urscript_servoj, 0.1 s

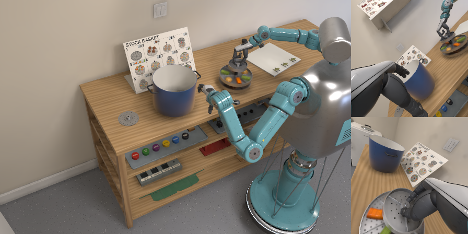R joints 92 6 -85 63 91 -52 14, 572 97 992, -19 21 -96, 70 71 1, 8, tips 16 30 124, 15 62 125, 7 45 62. L joints -13 44 81 122 90 -97 -18, 293 520 1092, 34 -6 -94, -92 16 -34, 96, tips 15 12 123, 21 -106 124, 4 -106 125. Torso joints 298. Base. Camera -630 1244 2128, 61 -37 -70, -49 -87 3
servoj([1.6067, 0.1067, -1.4798, 1.0964, 1.5858, -0.8999, 0.2362]) # right
rq_move(233) # right
set_thumb([0.016, 0.030, 0.124]) # right
set_index([0.015, 0.062, 0.125]) # right
set_middle([0.007, 0.045, 0.062]) # right
servoj([-0.2201, 0.7659, 1.4054, 2.1268, 1.5722, -1.6864, -0.3223]) # left
rq_move(0) # left
set_thumb([0.015, 0.012, 0.123]) # left
set_index([0.021, -0.106, 0.124]) # left
set_middle([0.004, -0.106, 0.125]) # left
set_torso([0.298])
set_base([0.000, 0.000, 0.0000])

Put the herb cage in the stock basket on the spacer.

servoj([1.5831, 0.1052, -1.4983, 1.0905, 1.5792, -0.8703, 0.2275]) # right
rq_move(255) # right
set_thumb([0.017, 0.039, 0.122]) # right
set_index([0.016, 0.054, 0.123]) # right
servoj([-0.2197, 0.7672, 1.4072, 2.1266, 1.5736, -1.6876, -0.3210]) # left
